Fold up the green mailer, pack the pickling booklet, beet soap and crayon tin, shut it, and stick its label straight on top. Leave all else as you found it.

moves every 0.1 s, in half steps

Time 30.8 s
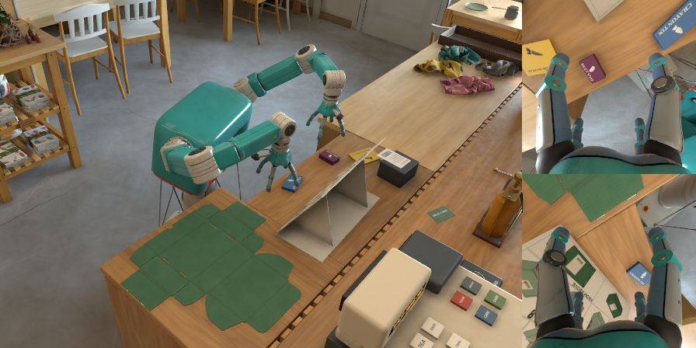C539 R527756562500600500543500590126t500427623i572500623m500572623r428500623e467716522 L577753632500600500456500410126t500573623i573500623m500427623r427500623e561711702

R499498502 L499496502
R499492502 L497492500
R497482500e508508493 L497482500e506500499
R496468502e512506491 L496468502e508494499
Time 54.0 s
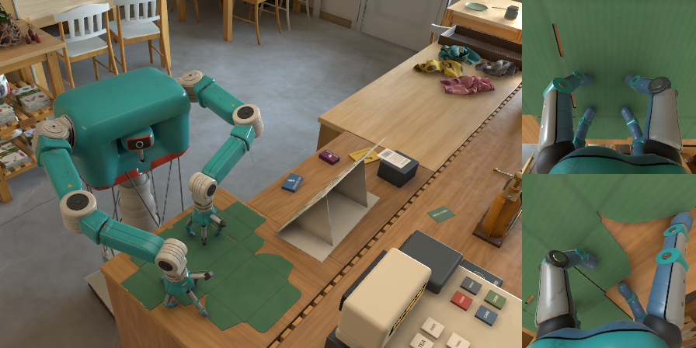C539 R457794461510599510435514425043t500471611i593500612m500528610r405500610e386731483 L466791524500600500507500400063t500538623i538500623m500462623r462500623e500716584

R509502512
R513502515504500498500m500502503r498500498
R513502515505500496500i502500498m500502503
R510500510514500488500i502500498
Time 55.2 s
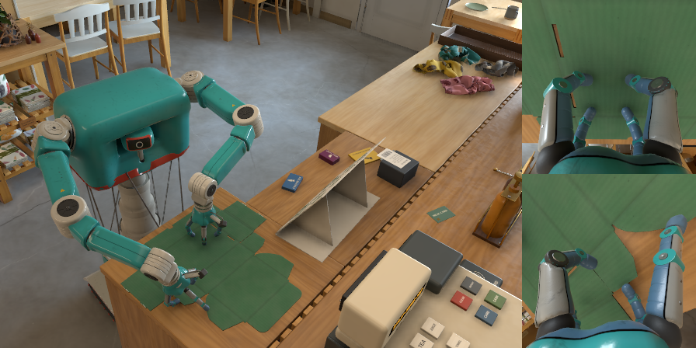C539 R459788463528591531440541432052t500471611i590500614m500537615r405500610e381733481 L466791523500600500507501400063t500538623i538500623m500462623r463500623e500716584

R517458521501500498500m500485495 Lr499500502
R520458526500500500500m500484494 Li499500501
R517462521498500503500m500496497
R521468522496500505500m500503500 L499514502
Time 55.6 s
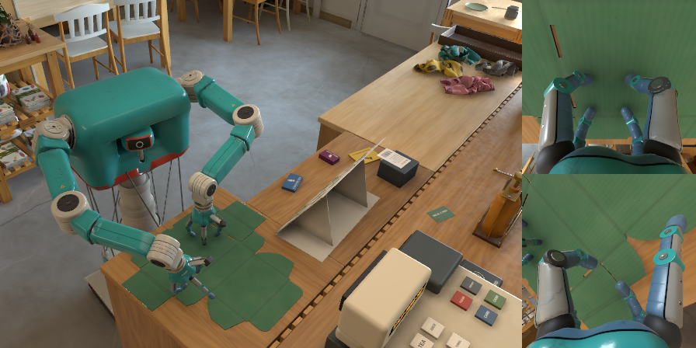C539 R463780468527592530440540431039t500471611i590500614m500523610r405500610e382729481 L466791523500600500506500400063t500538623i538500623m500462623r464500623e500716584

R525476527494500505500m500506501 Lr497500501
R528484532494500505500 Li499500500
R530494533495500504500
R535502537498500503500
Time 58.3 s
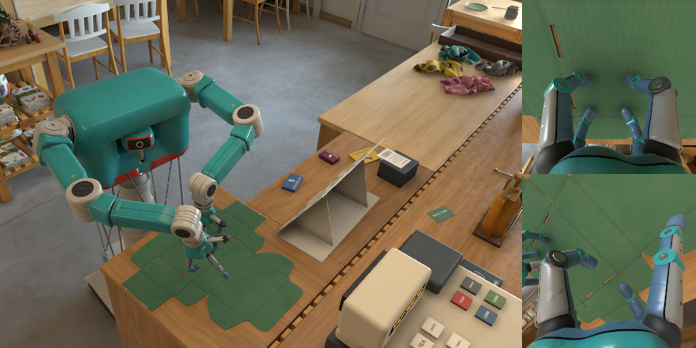C539 R472771478520595522437530428044t500471611i590500614m500529611r405500610e391721486 L466791523500600500507500400063t500538623i538500623m500462623r463500623e500716584

hold
hold
hold
R477500484498500503500 Lm500505500
R452500468494498505500 Lr490500502
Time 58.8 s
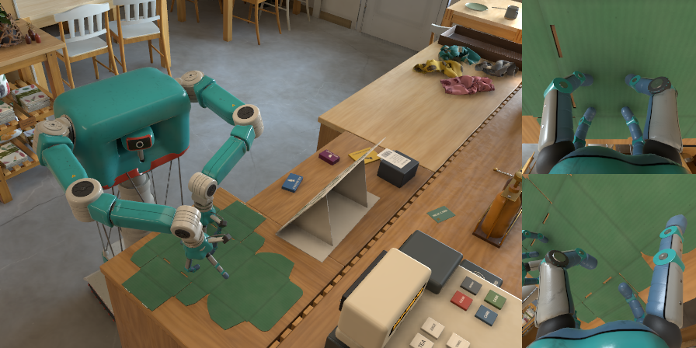C539 R471771477519596521437529428044t500471611i590500614m500529611r405500610e390721485 L466791523500600500507500400063t500538623i537500623m500462623r463500623e500716584

R433504453491498508500
R429514448490498510500
R451538449491498511500
R480560457493500509500
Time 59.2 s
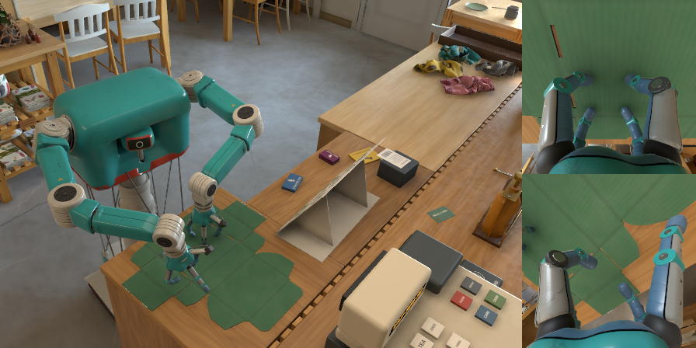C539 R458775466513598515436520425044t500471611i590500614m500529611r405500610e382722480 L466791523500600500507500400063t500538623i537500623m500462623r463500623e500716584

R502576468492500507500
R508576476494500505500 Lr489500501
R505564486
R502550497 Li500500501
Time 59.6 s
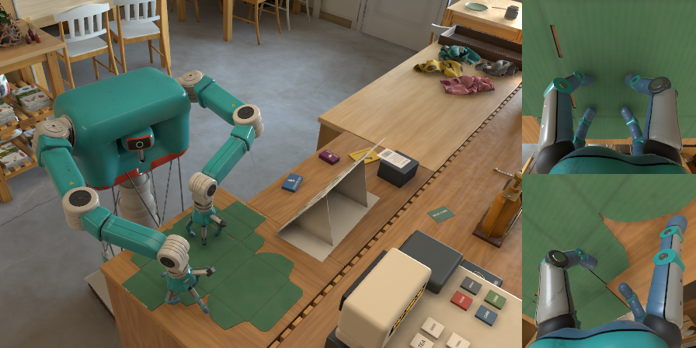C539 R459791461509599511436514425044t500471611i590500614m500529611r405500610e388729484 L466791523499600500507500400063t500538623i537500623m500462623r463500623e500716584

R501526498
hold
R500504500i505500496
R500504500500500500500i506500495 Lr491500502
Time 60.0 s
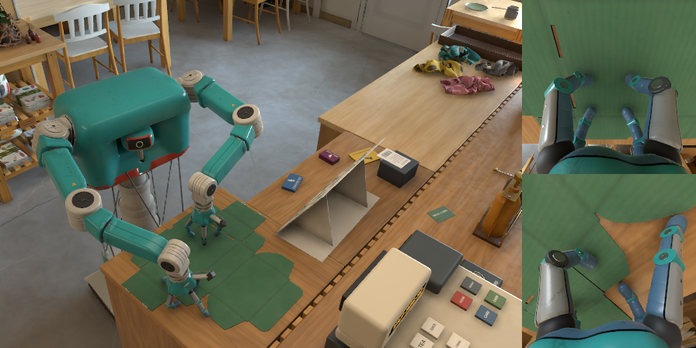C539 R459794461509599510436514425043t500471611i590500614m500528610r405500610e388730485 L466791523500600500507500400063t500538623i537500623m500462623r461500623e500716584

Ri506500495m500502502 Li501500500
R505502506
R509502512m500503503 Lr492500502
R513504515504498498500
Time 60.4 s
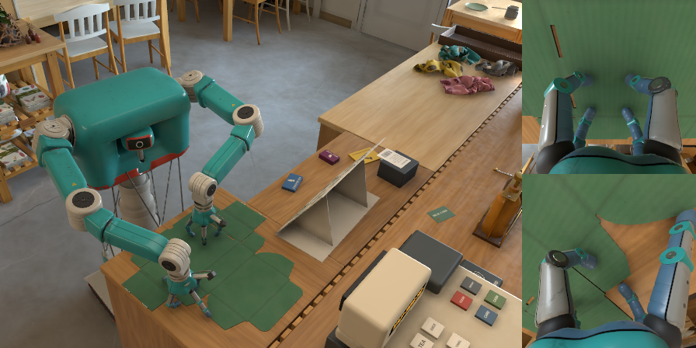C539 R459794461509599510435513425044t500471611i596500609m500529610r405500610e389730485 L466791523500600500507500400063t500538623i537500623m500462623r461500623e500716584

R513504515505498496500m500502503
R507500511514500488500
R504498508524500478500 Lr492500502
R502498504531500473500m500497502
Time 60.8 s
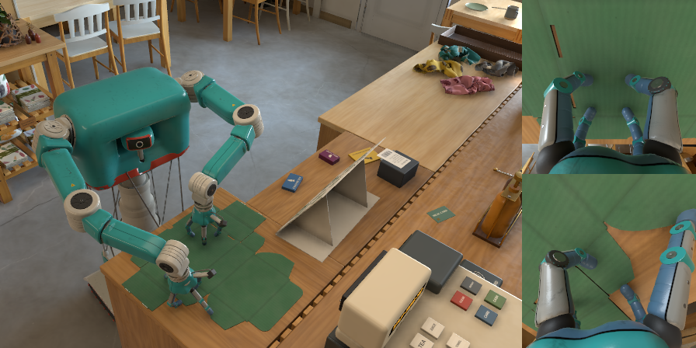C539 R461792463516597518437524426048t500471611i596500609m500533611r405500610e387731484 L466791523499600500507500400062t500538623i537500623m500462623r461500623e500716584

R502496504530500475500m500496502 Lr493500501
R504494505521500483500
R505492509511498493500m500495502
R507484511m500494501 Lr493500502
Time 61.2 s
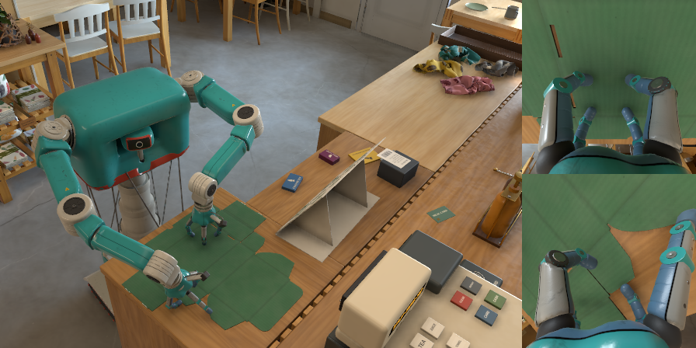C539 R460790462527592530440540431049t500471611i596500609m500534613r405500610e384733483 L466791523500600500507500400062t500538623i538500623m500463623r461500623e500716584

R509476512m500492500 Lm500504501
R511466516m500489498
R517460521m500487496
R522458527500500500500m500485495
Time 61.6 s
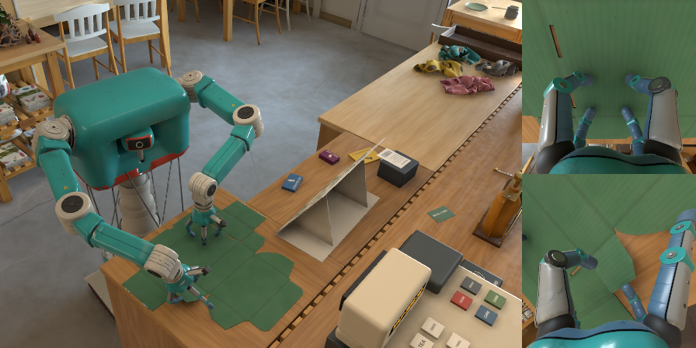C539 R462784464527591531441541431050t500471611i596500609m500535615r405500609e384730482 L466791523499600500506500400061t500538623i538500623m500463623r461500623e500716584

R522462530499500502500m500488495 Lm500503500r494500501
R520468523496500505500m500500498
R525478527494500505500m500504500
R530486533494500505500m500505501 Lm500502500r495500501
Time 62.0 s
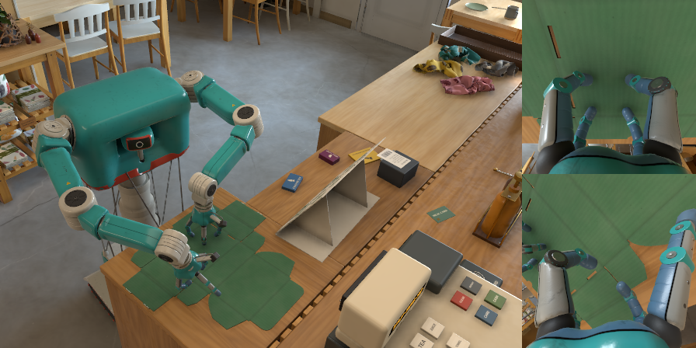C539 R467778470524593528440537429041t500471611i596500609m500525610r405500609e387727483 L466791523499600500507500400061t500538623i538500623m500463623r461500623e500716584

R531494534494500505500
R533502539
R537508541
R537516541 Lm500501500r496500501
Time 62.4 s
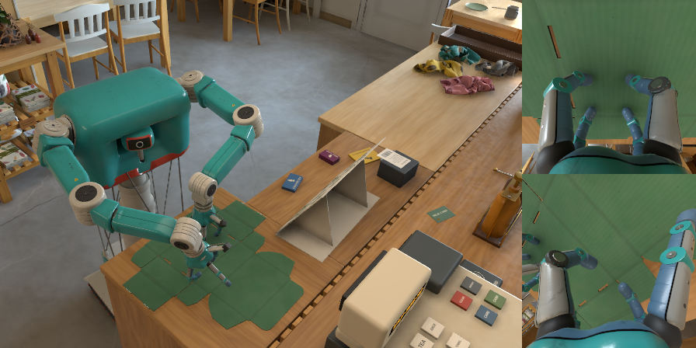C539 R474779478522594525439534428044t500471611i596500609m500528611r405500609e393726487 L466791523499600500507500400061t500538623i538500623m500463623r461500623e500716584

R535524540
R530530533
R523536526
R518538519 Lr497500502
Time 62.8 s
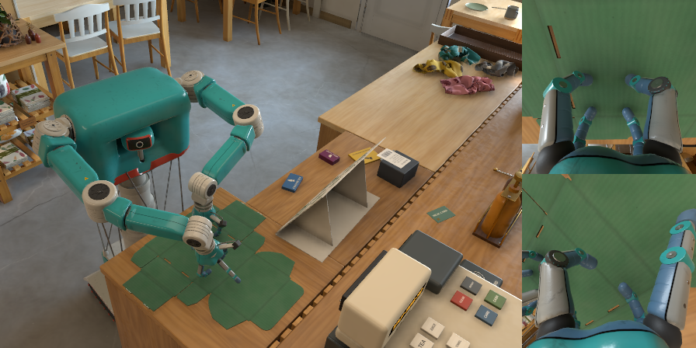C539 R480785486522594526439534428044t500471611i596500609m500528611r405500609e399729493 L466791523500600500507500400061t500538623i538500623m500463623r461500623e500716584

R512536514 Li499500501m500500501
R505520506
R500500500 Lr498500502
R492472491
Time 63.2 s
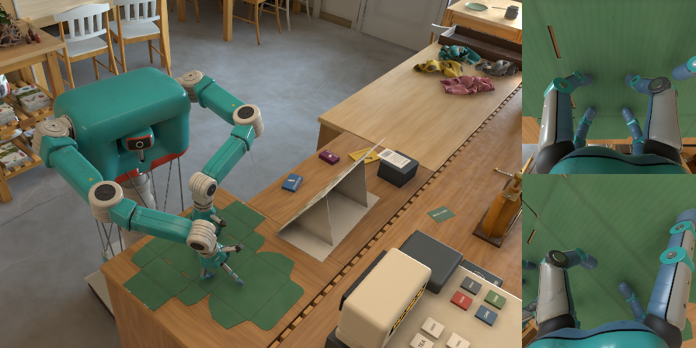C539 R482790488522594526439534428044t500471611i596500609m500528611r405500609e401732495 L466791523499600500507500400061t500538623i538500623m500463623r461500623e500716584

R482450481 Li499500500
R476440472 Lm500499500
R472440468
R470440467496500505500 Lr499500501
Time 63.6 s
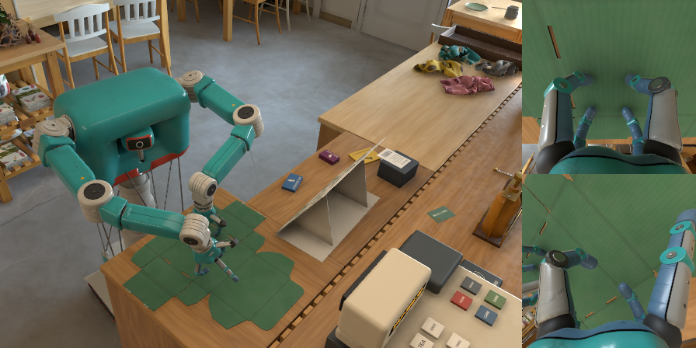C539 R477779482522594525439534428044t500471611i596500609m500528611r405500609e396726489 L466791523499600500506500400061t500538623i538500623m500463623r461500624e500716584

R473442469494500508500
R485464483495500506500 Lm500498501
R495486494
hold
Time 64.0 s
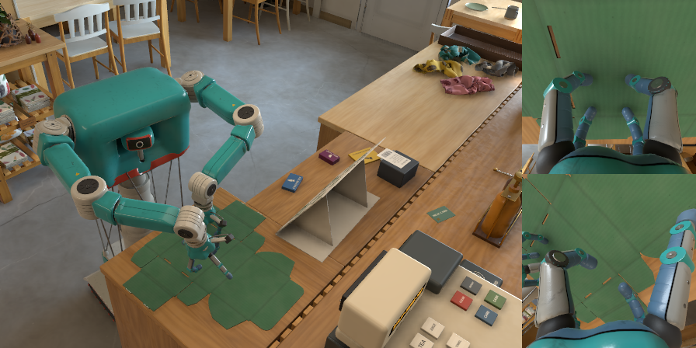C539 R473771478519596522438529427044t500471611i596500609m500528611r405500609e394721488 L466791523499600500506500400061t500538623i538500623m500463623r461500623e500716584

hold
R477500487496500502500 Lr500500501
R450500469495498504500e458508470 Lm500497501
R430504453494498505500
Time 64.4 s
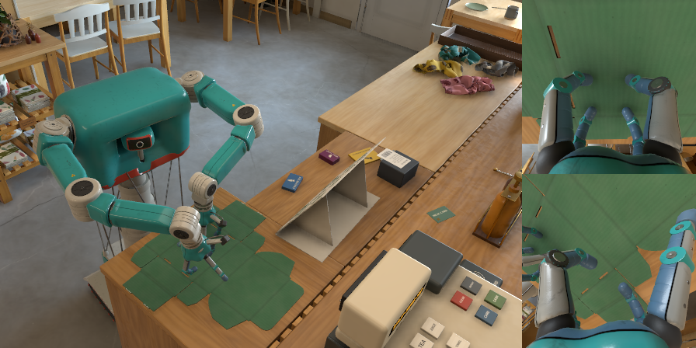C539 R468771475517596520438526426044t500471611i596500609m500528611r405500609e390721484 L466791523499600500506500400061t500538623i538500623m500463623r461500623e500716584

R429514448491498508500 Li498500500
R451538452490498510500
R481560460491498508500
R502574468492500507500
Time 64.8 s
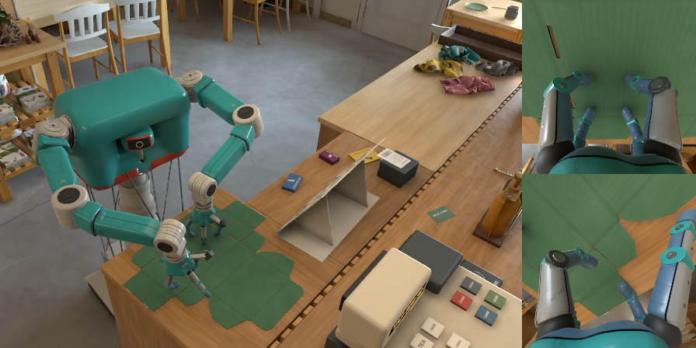C539 R458779464512598514438518424044t500471611i596500609m500528611r405500609e384724481 L466791523499600500506500400062t500538623i538500623m500463623r461500623e500716584

R510574475494500505500 Lm500496500r501500500
R507566488
R502550497499500502500
R501526498 Lm500496501
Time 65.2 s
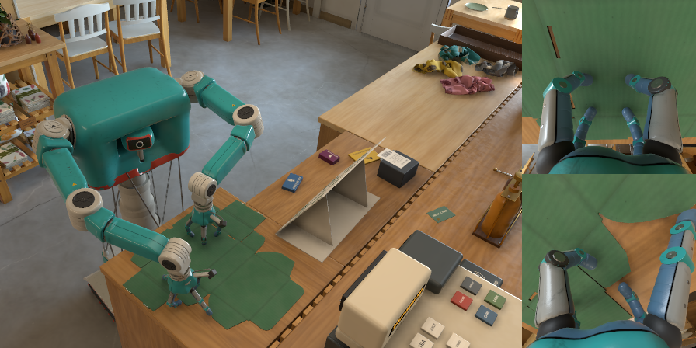C539 R460793461509599511437514424044t500471611i596500609m500528611r405500609e390731486 L466792523500600500506500400062t500538623i538500623m500463623r461500623e500716584

R500508500
hold
R500504500m500502502 Lr502500501
hold
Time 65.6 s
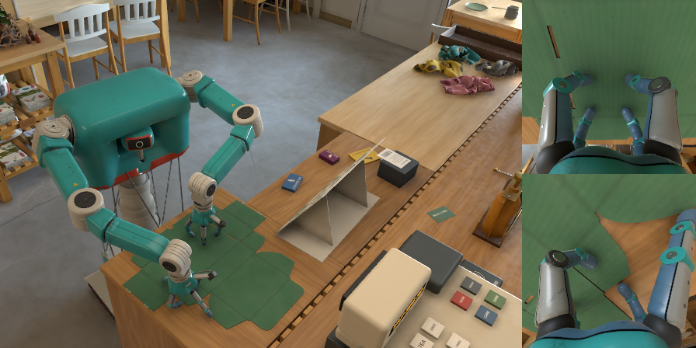C539 R460794461509599510437514424043t500471611i596500609m500527610r405500609e390731486 L466792523500600500506500400062t500538623i538500623m500463623r461500623e500716584

hold
R505504506m500503503 Lm500495502
R510502510501500498500 Li497500501
R513504515504500498500m500503503 Lr503500502
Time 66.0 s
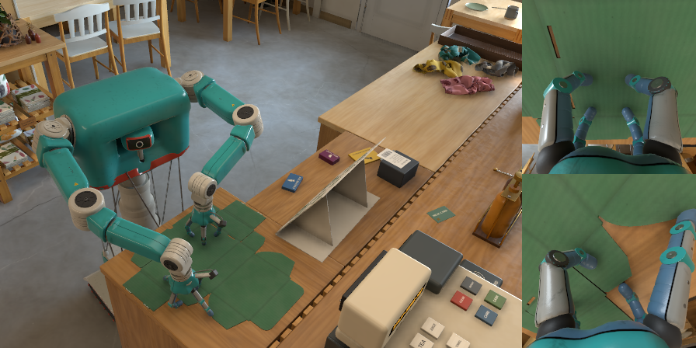C539 R461794462509599510437514424045t500471611i596500609m500529610r405500609e390731486 L466791523500600500506500400062t500538623i538500623m500463623r461500623e500716584

R512504517505500496500m500502503
R507500511514500488500 Lr503500501
R502498507526500480500 Li497500500
R502498504532500474500m500497502 Lm500495501
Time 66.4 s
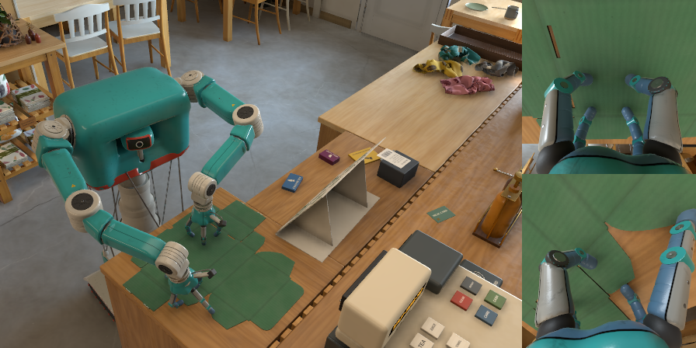C539 R461792463518596521439528426048t500471611i596500609m500533611r405500609e389732485 L465791523500600500506500400062t500538623i538500624m500463623r462500624e500716584

R502496504530498475500m500496502
R502496507521498483500m500495502 Li497500499
R505492509m500494502
R509486512m500493501
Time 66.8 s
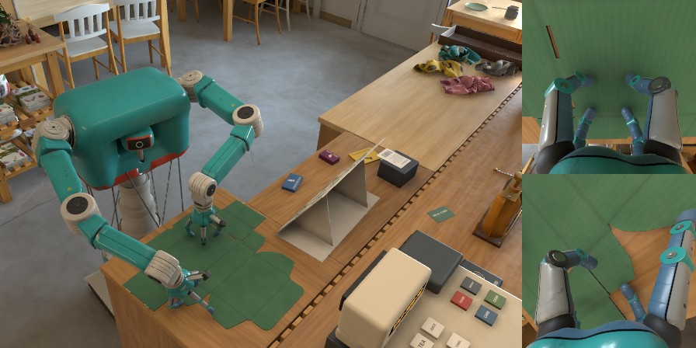C539 R461790463526591531442541430050t500471611i596500609m500534614r405500609e386733484 L465791523499600500506500400062t500538623i536500623m500462623r462500623e500716584

R509476515 Li501500500m500495501
R511466516m500489497
R515458519501500498500m500488496 Lr502500500
R514460518499502502500m500497497
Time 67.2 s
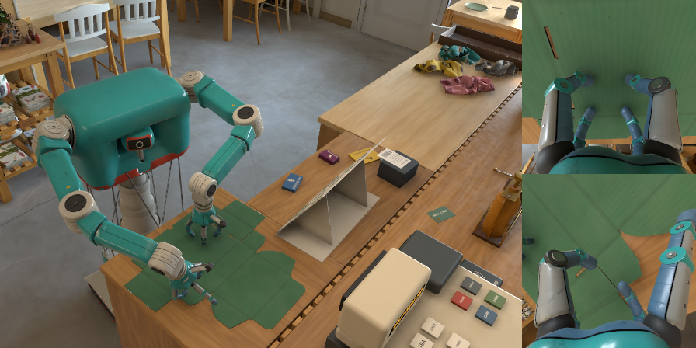C539 R464783466527591532442542430041t500471611i596500609m500525612r405500609e386731483 L466791523499600500506500400063t500538623i536500623m500462623r463500623e500716584

R515464519498500503500m500502499 Li502500500
R522470524495500504500
R525476530494500505500m500503500 Lm500496501
R527486534494500505500
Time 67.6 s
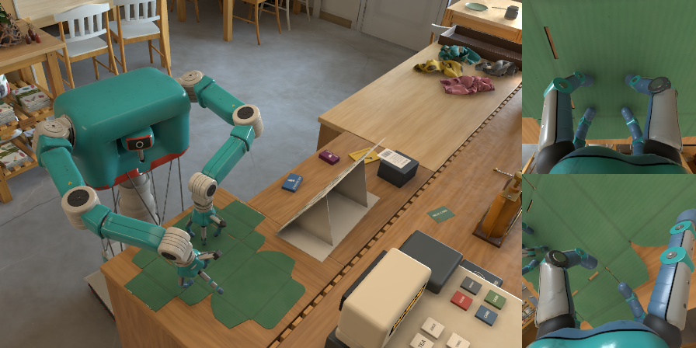C539 R468778471524593528441537428044t500471611i596500609m500528611r405500609e388727484 L466791523499600500506500400063t500538623i537500623m500462623r463500623e500716584

R530494536494500505500 Li502500500
R533504539
R537508541 Li502500501r501500501
R537516541 Lm500497501
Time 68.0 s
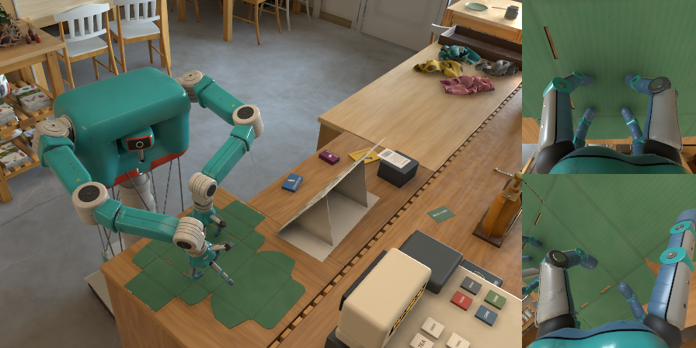C539 R475779480522594526440534428044t500471611i596500609m500529611r405500609e394727488 L466791523499600500506500400063t500538623i538500623m500462623r463500623e500716584

R535522540
R529530535
R524536528
R517538521
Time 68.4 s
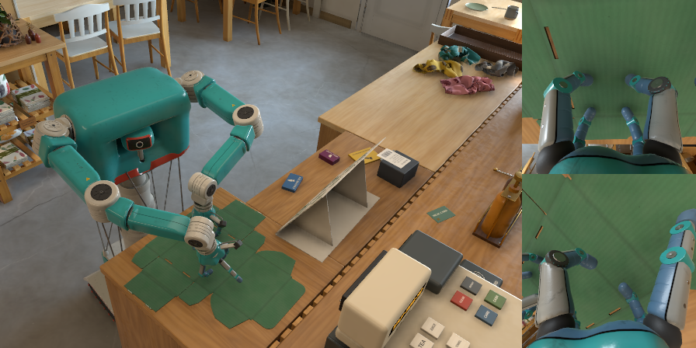C539 R481786487522594526440534428044t500471611i596500609m500529611r405500609e400730494 L466791523500600500506500400063t500538623i538500623m500462623r463500623e500716584

R512534514
R505520506 Li502500501
R500502500
R493472489 Lm500498502
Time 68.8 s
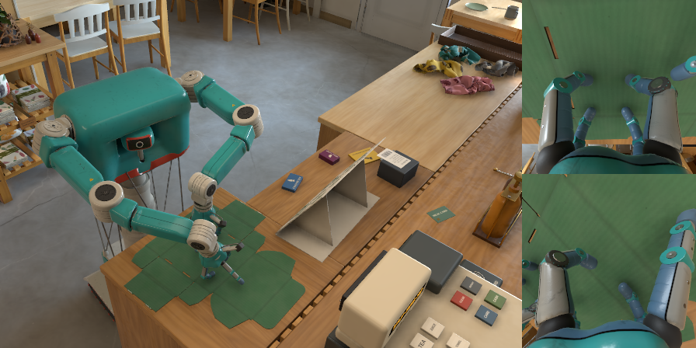C539 R482790488522594526440534428044t500471611i596500609m500529611r405500609e402732496 L466791523500600500506500400063t500538623i538500623m500462623r463500623e500716584

R483448479
R475440470
R472440468499500502500 Lr500500501
R472440468496500505500
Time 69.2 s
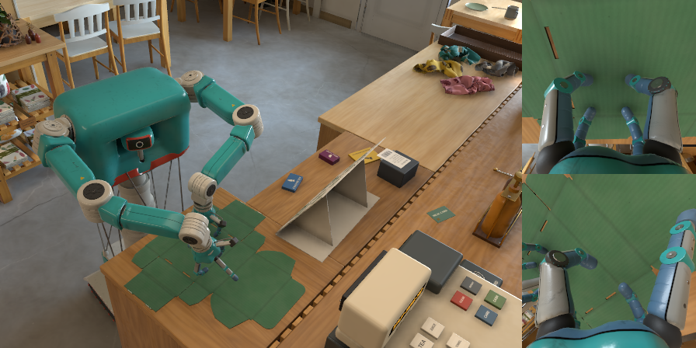C539 R477777482521594525440533427044t500471611i596500609m500529611r405500609e397726490 L466791523500600500506500400063t500538623i538500623m500462623r463500623e500716584

R475442470492500507500 Lm500498501
R483464482
R494486495
hold
hold
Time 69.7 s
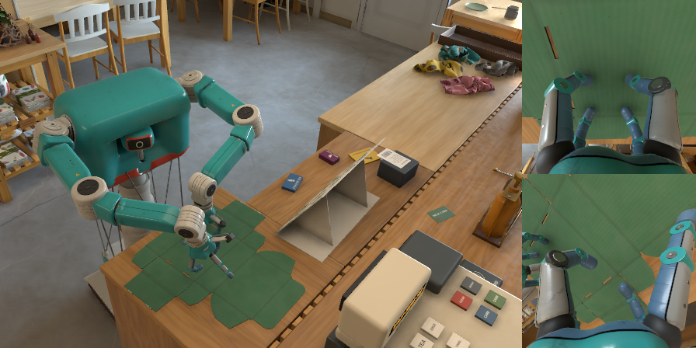C539 R474771479519596522439529426044t500471611i596500609m500529611r405500609e394722488 L466791523500600500506500400063t500538623i538500623m500462623r463500623e500716584

R480506474498498503500 L508492499
R458516450494498508500 L521474493m500499501
R443528436491498508500 L550472475498496499500i501500500
R443538436490498510500 L577482463500494500500i499500499m500502499r500500499
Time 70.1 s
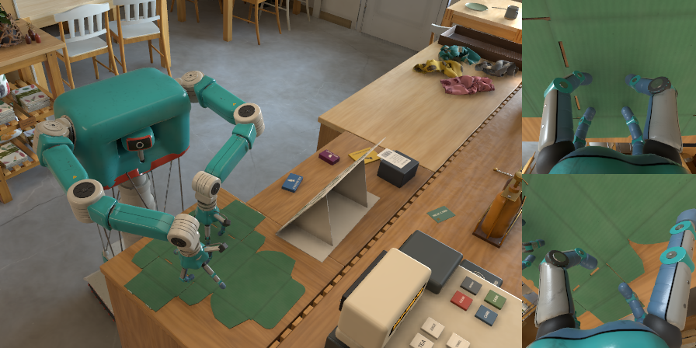C539 R467775469515597519439524425044t500471611i596500609m500529611r405500609e391722485 L471788521500600500507500400064t500538623i539500624m500460624r462500624e501715584

R459562448489498511500 L589492457500494500500
R479580468488498509500 L586498458500496500500
R493576487491498505500 L560506471
R495558496 L532516484498498499500
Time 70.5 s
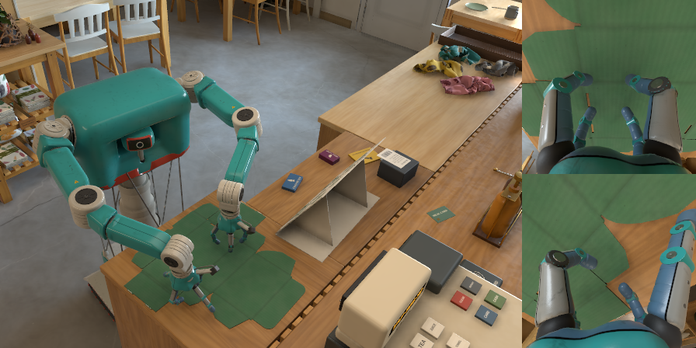C539 R461790461509599512439515422044t500471611i596500609m500529611r405500609e392729487 L488788513500600501511501401062t500538623i538500623m500462623r463500623e499718582

R499530502 L512524494
R499510502 L503528500
L499518502
L499514502
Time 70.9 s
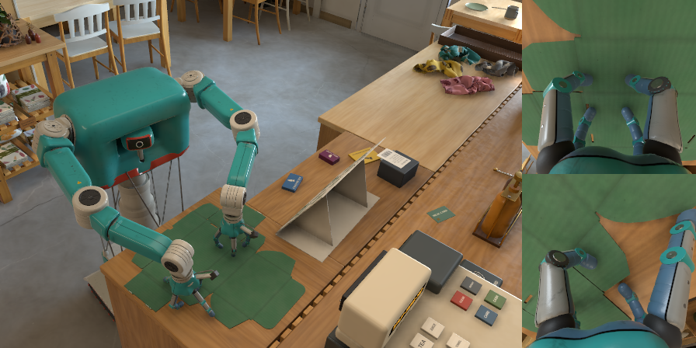C539 R461794461508599510439513422043t500471611i596500609m500527610r405500609e393731488 L490792512500600500511500401063t500538623i538500623m500462623r463500622e498720582

Rm500502502
hold
Rm500502503
R504502508m500503503 Lr499500501
R509502515 Li499500501m500500501
R511504519m500502503
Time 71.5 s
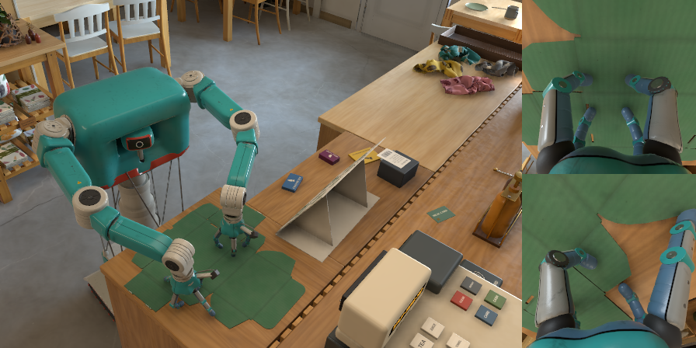C539 R461794462508599510439513422045t500471611i596500609m500529610r405500609e393730488 L490792512500600500511500401063t500538623i538500623m500462623r463500622e498721582

R511504519 Lr499500502
Rm500501503
R505506509 Lm500500501
hold
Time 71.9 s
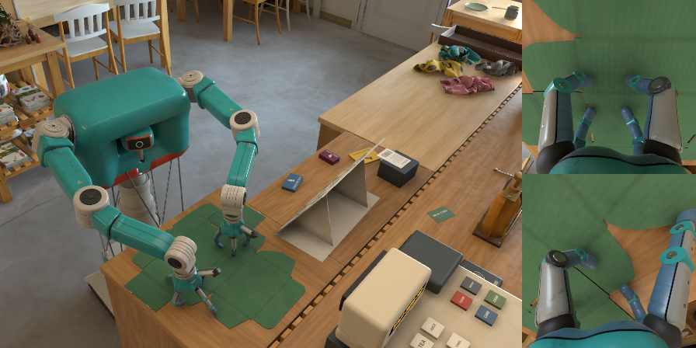C539 R462793463508599510438513422047t500471611i596500609m500532611r405500609e393730488 L490792512500600500511500401062t500538623i538500623m500462623r463500623e498720582

Rm500498503 Lm500500501
R504506508m500497503
R507506511
R509506512m500496502
R509506515m500495502 Lr498500501
R511506516m500494501
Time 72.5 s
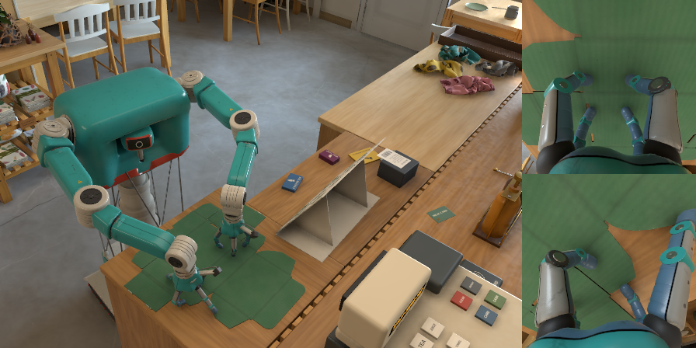C539 R463793463508599509438512422049t500471611i596500609m500533612r405500609e393730488 L490792512500600500511500401062t500538623i538500623m500462623r463500623e498720582

Rm500492501
Rm500491500
Rm500489499
Rm500488498
Rm500487498
Rm500486497
Rm500486497 Lr497500501
Rm500485497
Rm500484496
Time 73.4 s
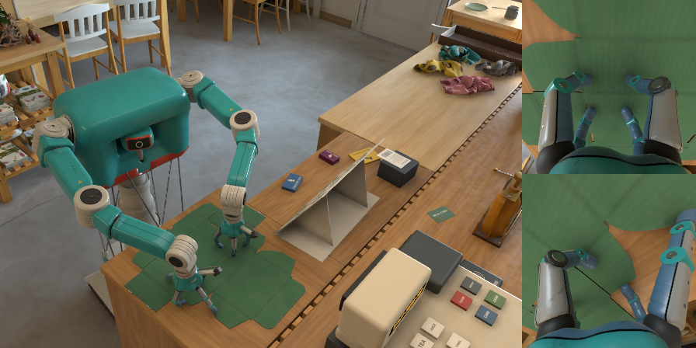C539 R463793463508599509438512422049t500471611i596500609m500533612r405500609e393730488 L490792512500600500511500401062t500538623i538500623m500462623r463500623e498720582

Rm500484496
Rm500483496
Rm500483495
Rm500482495 Li499500500
hold
Rm500481494
R511502516512500491500
R509498515522500484500m500481494 Lr496500501
